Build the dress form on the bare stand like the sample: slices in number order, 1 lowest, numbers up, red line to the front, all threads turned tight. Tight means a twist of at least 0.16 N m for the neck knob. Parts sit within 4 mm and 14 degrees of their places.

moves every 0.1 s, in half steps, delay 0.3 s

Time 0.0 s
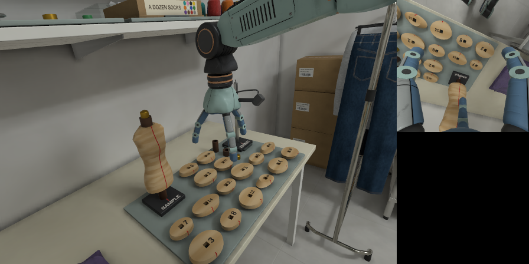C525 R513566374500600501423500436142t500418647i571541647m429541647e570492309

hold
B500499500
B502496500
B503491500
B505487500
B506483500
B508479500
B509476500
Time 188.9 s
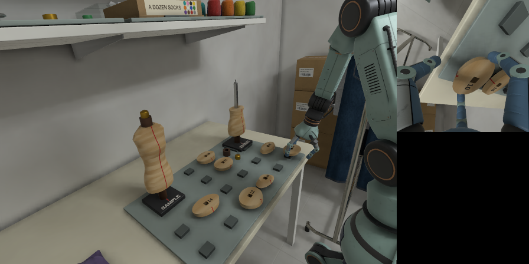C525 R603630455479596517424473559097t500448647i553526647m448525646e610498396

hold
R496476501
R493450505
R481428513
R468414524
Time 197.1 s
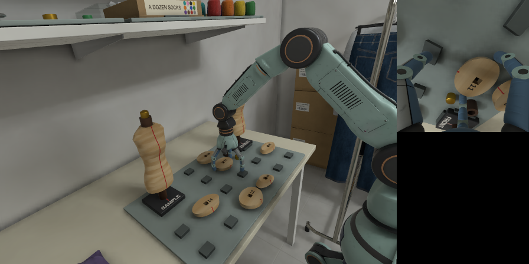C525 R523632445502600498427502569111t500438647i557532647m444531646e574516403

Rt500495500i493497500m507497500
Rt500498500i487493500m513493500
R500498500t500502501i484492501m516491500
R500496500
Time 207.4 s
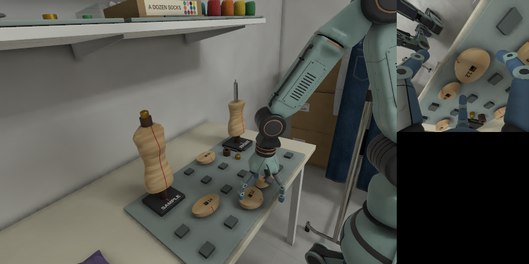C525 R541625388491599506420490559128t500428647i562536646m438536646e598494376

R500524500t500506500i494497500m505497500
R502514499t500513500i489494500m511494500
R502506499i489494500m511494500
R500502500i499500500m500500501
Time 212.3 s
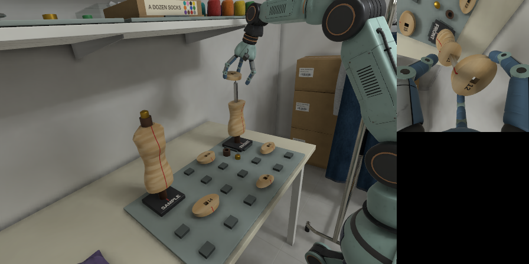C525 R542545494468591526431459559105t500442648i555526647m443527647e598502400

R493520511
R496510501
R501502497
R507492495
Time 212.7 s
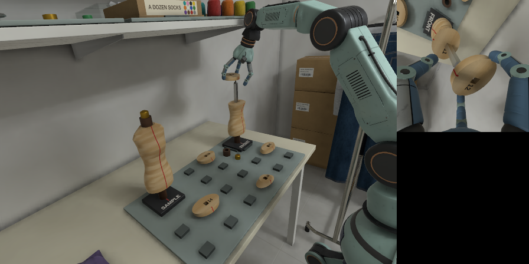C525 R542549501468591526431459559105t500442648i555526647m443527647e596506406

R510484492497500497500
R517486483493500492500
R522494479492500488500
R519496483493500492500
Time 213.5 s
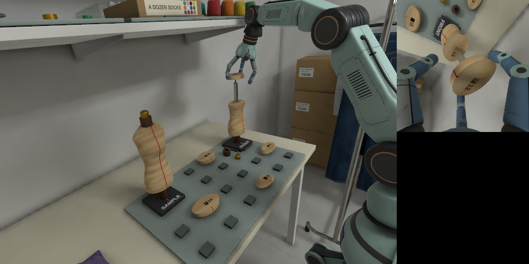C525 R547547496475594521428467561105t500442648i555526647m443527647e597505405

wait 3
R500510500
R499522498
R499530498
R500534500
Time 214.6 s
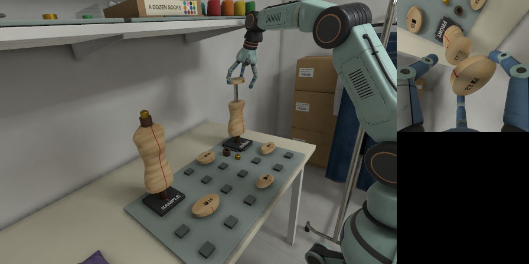C525 R547554496475594521428467561105t500442648i555526647m443527647e598504404

R500574500
R499564498i487496500m514496500
R499544498t500496500i492499501m509499501
R500526500t500490500i501505501m499504501
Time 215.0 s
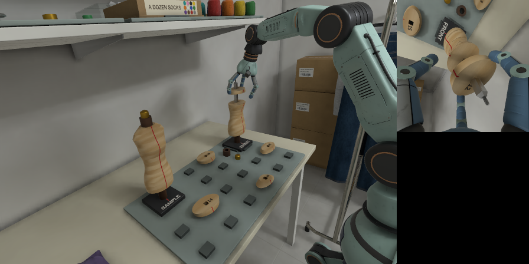C525 R547569496475594521428467561105t500442648i555526647m444527647e597504403

R500512500t500486499i508508500m493508500
Ri508509499m493508499
Ri505508499m495507499
Ri501504499
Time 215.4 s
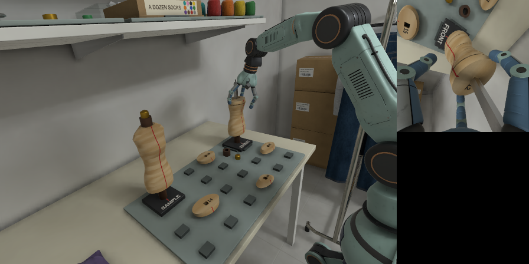C525 R547577496475594521428467561113t500435648i557528647m442528647e597505404

Rm500502500
R502500499t500495500i503502500m497502500
R508498493497500499500
R519496481
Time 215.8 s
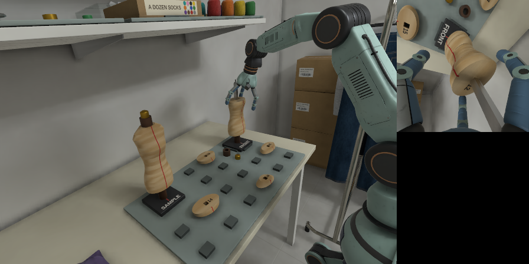C525 R547577496475594521428467561129t500428647i563536646m437536647e597505404

R536496457497500497500
R549498434496500495500
R544504414495500493500
R530514404494500494500
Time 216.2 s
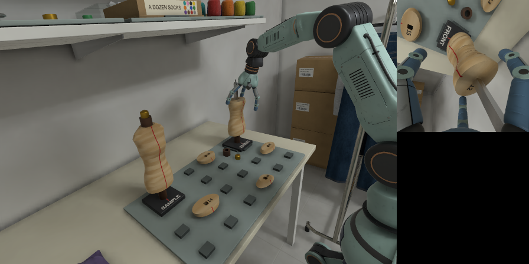C525 R550577492476595520428468561138t500423647i566538646m434538646e599502400

R503530408493500492500
R474546420492502490500
R443556453490502491500
R420564478490500491500
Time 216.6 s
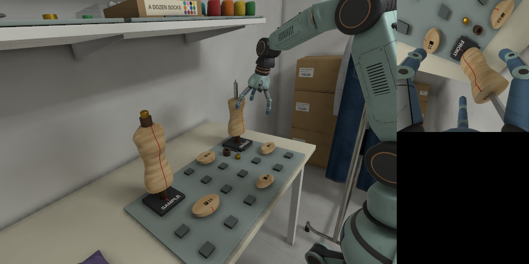C525 R558578476479596518427473562138t500423647i566538646m434538647e604496388

R413566493492500490500
R411564496493500492500
R411564496494500494500
R411564496494500494500
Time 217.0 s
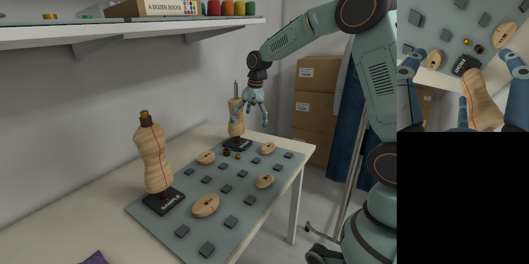C525 R544592464487599511425483564138t500423647i566538646m434538647e596499392

R413564495493502492500
R411564496493502492500
R414562497494500494500
R422558496494500494500
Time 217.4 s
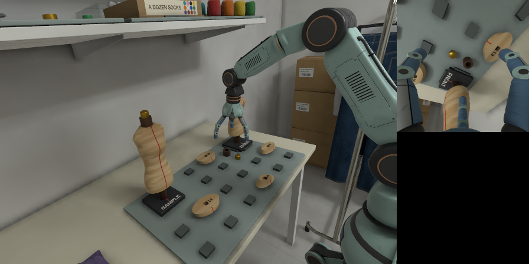C525 R527605463493600506425490565138t500423647i566538646m434538647e585508400

R444542497
R467526497497500499500
R487510498
hold
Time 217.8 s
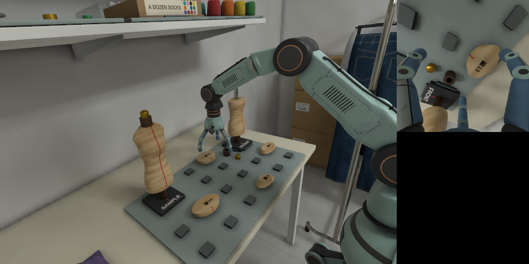C525 R509618462499600501425499566138t500423647i566538646m434538647e569523408

hold
R500502500
R500514500499500498500
R500528500497502497500
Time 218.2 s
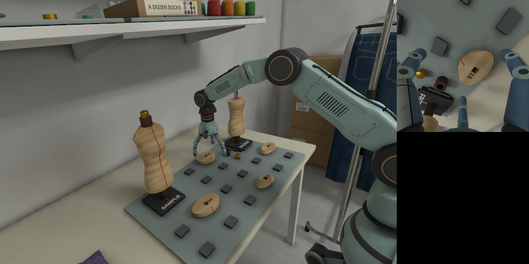C525 R505621462500600500425500566138t500423647i566538646m434538647e566528410

R498536501
R500538500499500498500
R502532499
R500522500t500506500i494497500m505497500
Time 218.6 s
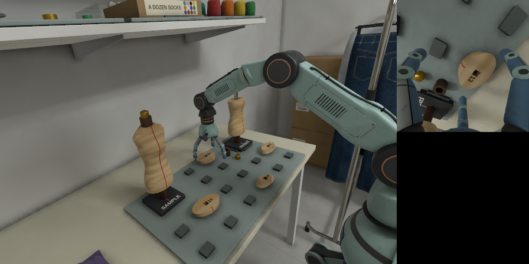C525 R504627462501600498426502567138t500423647i566538646m434538647e564531411

R500514500t500512500i489494500m511494500
R500506500t500511499i490494500m510494500
R500502500t500508499i501500500m499501500
R500502500t500505500
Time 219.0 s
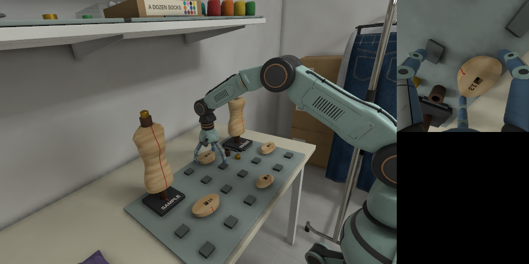C525 R504632462502600498426503567126t500429647i561535646m438535647e563533412

Ri497500501m503500501
Rt500495501i491496501m509496501
Rt500499501i486493501m514492501
R500498500t500503501i484492501m516492501
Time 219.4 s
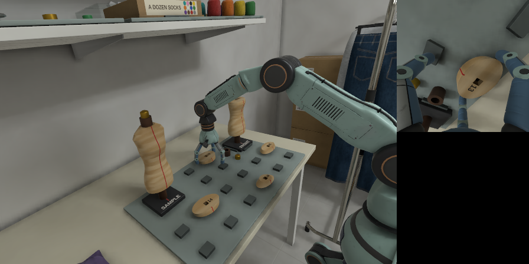C525 R504633462502600498426503567120t500438647i562535646m438536647e563534412

R500494500
R500492500i485495502
R500488500m515496502
R500482500
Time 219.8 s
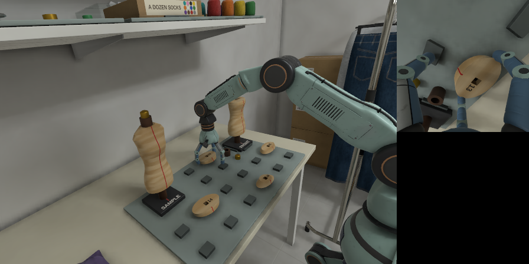C525 R504632462502600498426503567113t500439648i559530646m440530646e563533412

R500476500
R500476500
R500486500
hold
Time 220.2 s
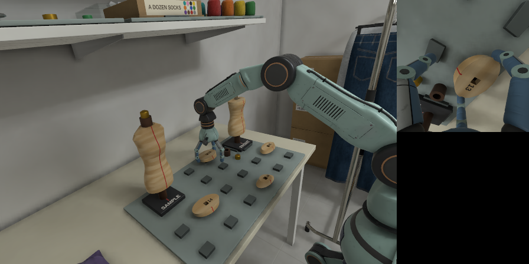C525 R505629462502600498426503567112t500439648i559529647m440529647e563532412

hold
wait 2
R501478502
R505454502501500502500
R518430504504500505500
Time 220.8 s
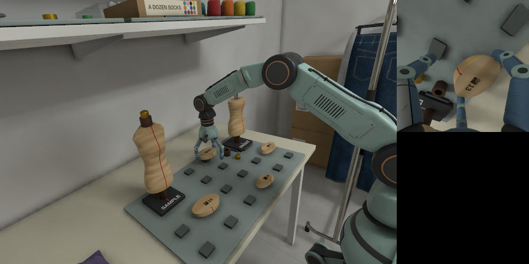C525 R504627462502600498426503567112t500439648i559529647m440529647e564531411

R534416507506500506500
R546410511507500508500
R552412513508500510500
R554412515508498510500
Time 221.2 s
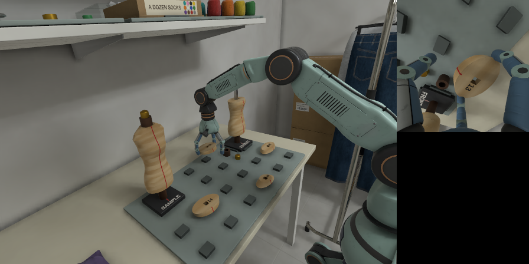C525 R506618462500600499426501567112t500439648i559529647m440529647e567526409

R554412515510498509500
R553412513510500509500
R553412513508500510500
R554412515508500510500
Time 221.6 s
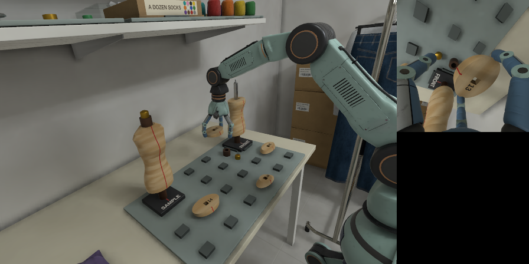C525 R519596466492599506425490566112t500439648i559529647m440529647e583509401

R554412515510500509500
R553412513510500509500
R552416513508498510500
R552412515510498511500
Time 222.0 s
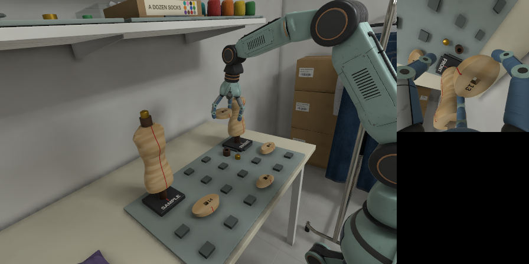C525 R530576469484598514427479565112t500439648i559529647m440529647e595500392

R552414520510500511500
R542424534508500510500
R530436553507500508500
R510464569504500505500
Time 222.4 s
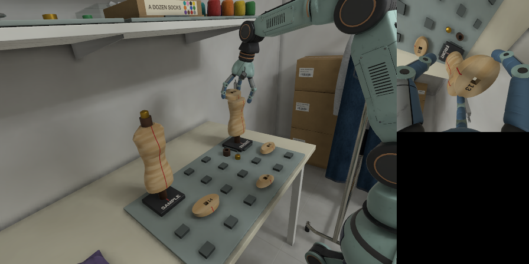C525 R542557472476595521428468562112t500439648i559529647m440528647e603495385

R492484579503500503500
R483496583
R483502576503500501500
R487514553
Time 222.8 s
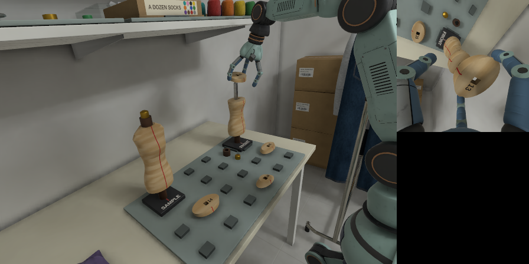C525 R547545484471592524430462560112t500439648i559529647m440528647e601499394

R491524529
R490524514
R490518508
R497510503
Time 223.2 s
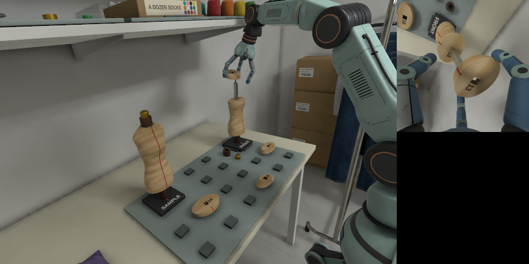C525 R543547499470592525430461560112t500439648i559529647m440528647e597506406

R502502499
R511490490499500496500
R519482483495500493500
R522486479493500492500
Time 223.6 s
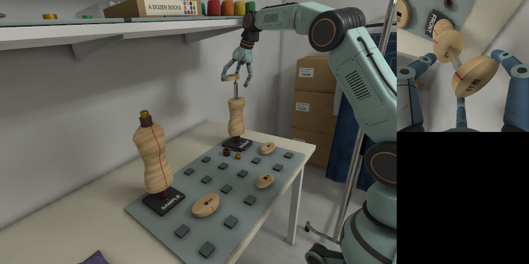C525 R542550500470592525430461560111t500439648i558528647m441528647e596506406

R521494482493500492500
R513498489
R505498496497500499500
hold
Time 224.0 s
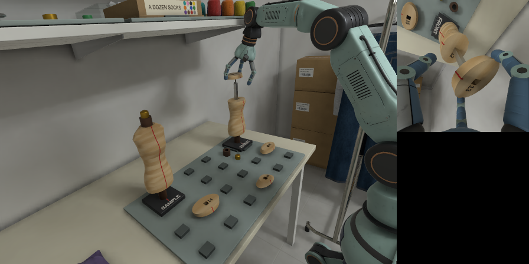C525 R546548496474594522428466561111t500439648i558528647m441528647e597506405

hold
hold
hold
hold
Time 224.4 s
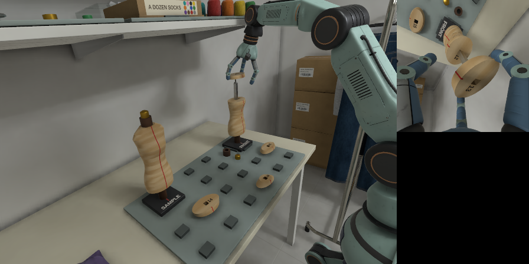C525 R547547496476595520428468562111t500439648i558528647m441528647e597506405

R500510500
R500520500500498500500
R500528500
R500532500
R500534500
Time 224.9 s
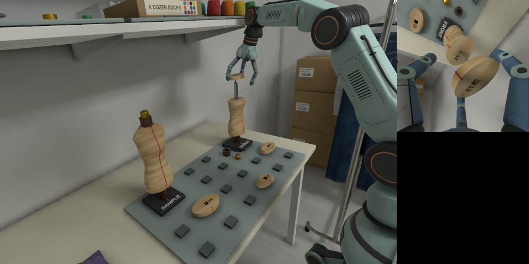C525 R547550495476595520428468561111t500439648i558528647m441528647e597505405

R500536500
R500552500
R500564500
R500564500
